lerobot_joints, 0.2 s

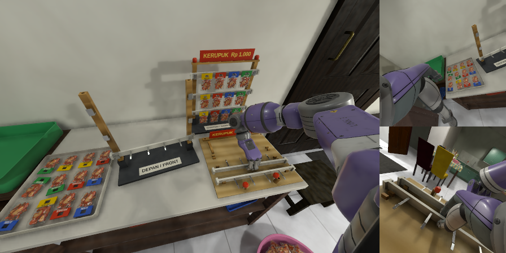R joints 102 67 -110 72 105 -98 -160, 309 -479 746, -17 -7 -98, -95 29 14, 3, tips 15 38 124, 21 57 126, 4 56 125, -13 54 122. L joints 24 85 54 130 95 -101 37, 356 343 1140, 0 0 -100, -100 0 0, 96, tips 15 12 123, 21 -106 124, 4 -106 125, -13 -107 122. Torso joints 386. Base. Head -32 40. Camera 172 -45 1275, 65 -41 -64, -53 -85 0
{"right_j1.pos": 101.6, "right_j2.pos": 67.1, "right_j3.pos": -109.9, "right_j4.pos": 71.7, "right_j5.pos": 105.0, "right_j6.pos": -97.6, "right_j7.pos": -159.8, "right_grip.pos": 3, "right_thumb_x.pos": 15.5, "right_thumb_y.pos": 38.2, "right_thumb_z.pos": 124.2, "right_index_x.pos": 21.1, "right_index_y.pos": 56.9, "right_index_z.pos": 125.6, "right_middle_x.pos": 4.3, "right_middle_y.pos": 56.0, "right_middle_z.pos": 124.7, "right_ring_x.pos": -13.1, "right_ring_y.pos": 53.8, "right_ring_z.pos": 122.4, "left_j1.pos": 23.8, "left_j2.pos": 85.5, "left_j3.pos": 54.0, "left_j4.pos": 130.1, "left_j5.pos": 94.7, "left_j6.pos": -100.6, "left_j7.pos": 37.1, "left_grip.pos": 100, "left_thumb_x.pos": 15.0, "left_thumb_y.pos": 12.0, "left_thumb_z.pos": 123.1, "left_index_x.pos": 21.1, "left_index_y.pos": -105.7, "left_index_z.pos": 124.2, "left_middle_x.pos": 4.0, "left_middle_y.pos": -106.2, "left_middle_z.pos": 125.3, "left_ring_x.pos": -12.5, "left_ring_y.pos": -106.9, "left_ring_z.pos": 121.5, "t1.pos": 385.8, "forward.pos": 0.0, "left.pos": 0.0, "turn_left.pos": 0.0, "pan.pos": -32.2, "tilt.pos": 40.0}

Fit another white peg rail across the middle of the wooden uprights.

{"right_j1.pos": 101.6, "right_j2.pos": 67.1, "right_j3.pos": -109.9, "right_j4.pos": 71.6, "right_j5.pos": 105.0, "right_j6.pos": -97.6, "right_j7.pos": -159.8, "right_grip.pos": 0, "right_thumb_x.pos": 17.0, "right_thumb_y.pos": 54.0, "right_thumb_z.pos": 119.1, "right_index_x.pos": 20.1, "right_index_y.pos": 48.1, "right_index_z.pos": 122.7, "right_middle_x.pos": 4.4, "right_middle_y.pos": 53.4, "right_middle_z.pos": 123.9, "right_ring_x.pos": -12.1, "right_ring_y.pos": 49.9, "right_ring_z.pos": 120.4, "left_j1.pos": 23.8, "left_j2.pos": 85.5, "left_j3.pos": 54.0, "left_j4.pos": 130.1, "left_j5.pos": 94.7, "left_j6.pos": -100.6, "left_j7.pos": 37.1, "left_grip.pos": 100, "left_thumb_x.pos": 15.0, "left_thumb_y.pos": 12.0, "left_thumb_z.pos": 123.1, "left_index_x.pos": 21.1, "left_index_y.pos": -105.7, "left_index_z.pos": 124.2, "left_middle_x.pos": 4.0, "left_middle_y.pos": -106.2, "left_middle_z.pos": 125.3, "left_ring_x.pos": -12.5, "left_ring_y.pos": -106.9, "left_ring_z.pos": 121.5, "t1.pos": 385.8, "forward.pos": 0.0, "left.pos": 0.2, "turn_left.pos": 0.0, "pan.pos": -32.2, "tilt.pos": 40.0}
